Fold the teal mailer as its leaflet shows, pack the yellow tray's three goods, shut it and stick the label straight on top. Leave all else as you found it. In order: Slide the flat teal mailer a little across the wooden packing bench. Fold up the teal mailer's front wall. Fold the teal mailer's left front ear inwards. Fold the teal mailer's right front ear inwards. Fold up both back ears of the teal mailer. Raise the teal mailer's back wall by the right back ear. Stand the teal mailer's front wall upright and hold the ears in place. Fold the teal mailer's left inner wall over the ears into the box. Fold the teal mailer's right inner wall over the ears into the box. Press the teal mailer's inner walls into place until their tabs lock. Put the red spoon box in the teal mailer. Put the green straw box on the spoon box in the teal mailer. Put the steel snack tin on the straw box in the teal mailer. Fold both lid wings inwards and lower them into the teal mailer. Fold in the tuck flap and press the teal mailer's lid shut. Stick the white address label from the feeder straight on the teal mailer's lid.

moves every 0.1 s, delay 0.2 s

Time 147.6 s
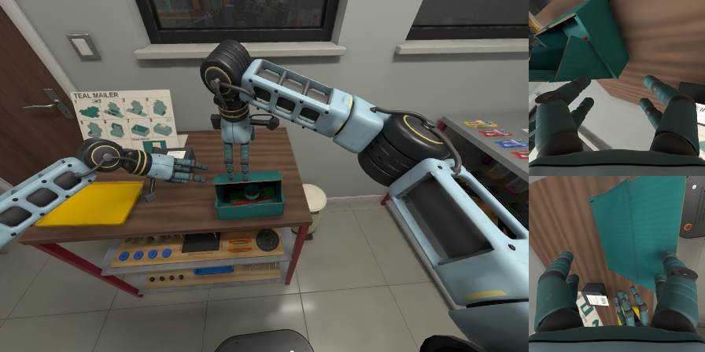C546 R486580348501598521492521402112t519434631i519566631m481565631r481434631e554547310 L446603354564566539423551538068t519543631i519458631m481457631r481542631e385572261 E494546

L519509537500519475500
L543511525500513483500
L562513514
L565512506
L555510502
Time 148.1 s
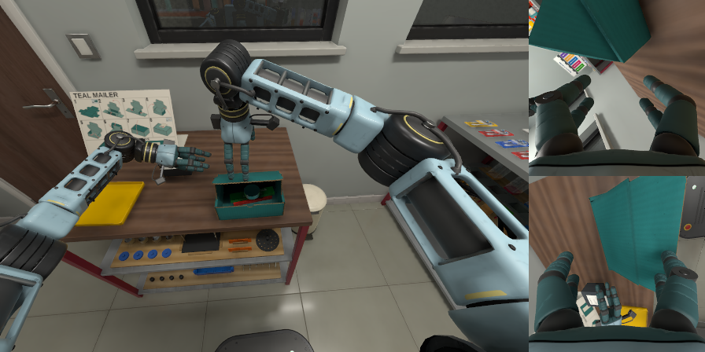C546 R486580348501598520492520402112t519434631i519566631m481565631r481434631e554546309 L455606368588542520454571553068t519543631i519458631m481457631r481542631e405579280 E494546

L536506500
hold
hold
hold
Ri500501499 L501499499
